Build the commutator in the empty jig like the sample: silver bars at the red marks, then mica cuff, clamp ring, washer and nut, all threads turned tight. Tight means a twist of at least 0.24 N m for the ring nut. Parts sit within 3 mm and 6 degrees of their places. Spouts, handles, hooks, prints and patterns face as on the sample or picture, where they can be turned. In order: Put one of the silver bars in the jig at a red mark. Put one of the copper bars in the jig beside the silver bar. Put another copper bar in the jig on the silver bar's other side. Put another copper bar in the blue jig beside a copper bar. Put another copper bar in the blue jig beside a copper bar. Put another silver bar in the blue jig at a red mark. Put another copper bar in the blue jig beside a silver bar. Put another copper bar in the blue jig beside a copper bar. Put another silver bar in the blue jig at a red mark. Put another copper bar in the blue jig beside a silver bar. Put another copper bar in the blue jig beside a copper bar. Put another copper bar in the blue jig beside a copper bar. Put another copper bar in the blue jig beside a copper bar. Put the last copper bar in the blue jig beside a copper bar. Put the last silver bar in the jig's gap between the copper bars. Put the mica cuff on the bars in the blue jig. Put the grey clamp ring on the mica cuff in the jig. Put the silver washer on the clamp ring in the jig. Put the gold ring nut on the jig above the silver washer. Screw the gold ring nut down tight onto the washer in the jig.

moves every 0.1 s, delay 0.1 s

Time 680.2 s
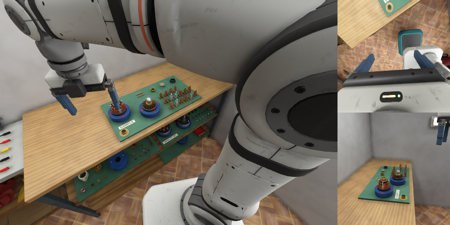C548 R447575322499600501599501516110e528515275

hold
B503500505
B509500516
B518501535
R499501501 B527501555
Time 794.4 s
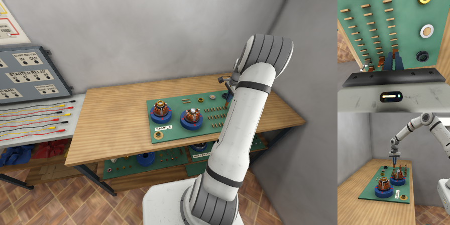C548 R592647410500600501494499600007e559542335

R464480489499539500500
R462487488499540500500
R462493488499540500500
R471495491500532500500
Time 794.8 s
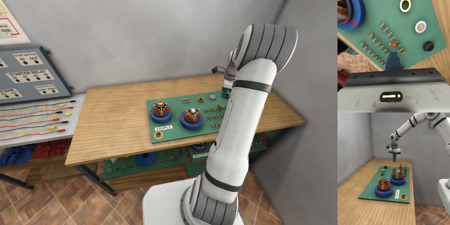C548 R579638406501600500544499590000e551535328

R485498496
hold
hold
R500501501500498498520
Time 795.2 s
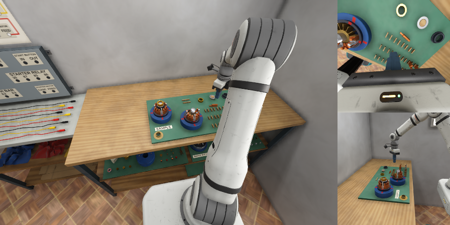C548 R571637404501600500567499574000e547532326

R499503502499496496500
R498508504498492493500
R497512506496488491500
R497514507495485488500
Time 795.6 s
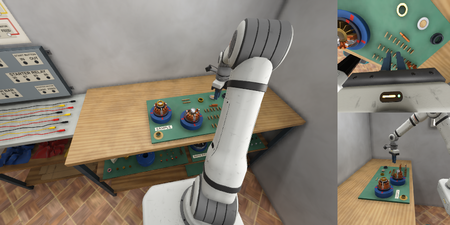C548 R571638404504600500565498576014e546533327

R497516509495483486500
R497516510495482485500
R496517510495481485500
R496516510495481485500
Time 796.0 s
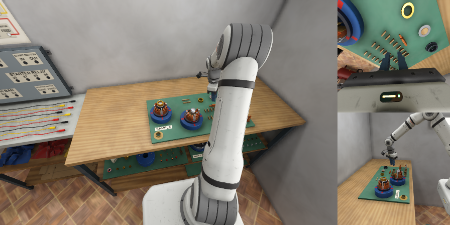C548 R570645408525597495543493590020e542537334

R496516510495482485500
R496516511495482484500
R496516511495482485500
R496514510495483486500
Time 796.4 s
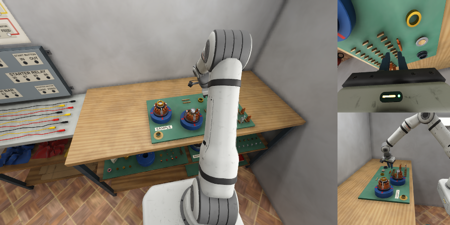C548 R568651412546589498516494598020e536542340

R497511509496486488500
R498508506497490492500
R499506503498494495500
R500502501
